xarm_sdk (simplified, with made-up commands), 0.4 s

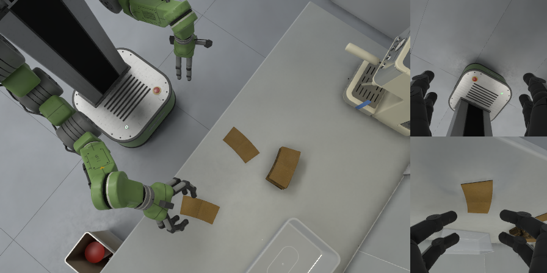R 667 -205 875, 58 21 -79, -34 94 0, 59, tips 18 -37 138, 18 37 138, -18 37 138, -18 -37 138. L 339 206 734, 0 0 -100, 48 -88 0, 126, tips 18 74 147, 18 -74 147, -18 -74 147, -18 74 147. Camera 695 -131 1702, -13 14 -98, 80 60 -2
right.set_servo_cartesian([666.8, -205.2, 874.9, 180.0, 37.9, -159.9])
right.set_gripper_position(395)
right.move_thumb(18.4, -37.2, 138.1)
right.move_index(18.4, 37.4, 138.1)
right.move_middle(-18.4, 37.4, 138.1)
right.move_ring(-18.4, -37.4, 138.1)
left.set_servo_cartesian([338.9, 205.6, 734.3, -180.0, 0.2, 28.7])
left.set_gripper_position(850)
left.move_thumb(18.4, 74.0, 146.6)
left.move_index(18.4, -74.1, 146.5)
left.move_middle(-18.4, -74.1, 146.5)
left.move_ring(-18.4, 74.1, 146.5)

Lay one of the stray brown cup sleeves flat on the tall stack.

right.set_servo_cartesian([667.0, -204.4, 868.6, 180.0, 37.9, -159.9])
right.set_gripper_position(400)
right.move_thumb(18.4, -37.7, 138.6)
right.move_index(18.4, 37.7, 138.2)
right.move_middle(-18.4, 37.7, 138.2)
right.move_ring(-18.4, -37.7, 138.2)
left.set_servo_cartesian([339.2, 206.3, 728.7, -180.0, 0.2, 28.7])
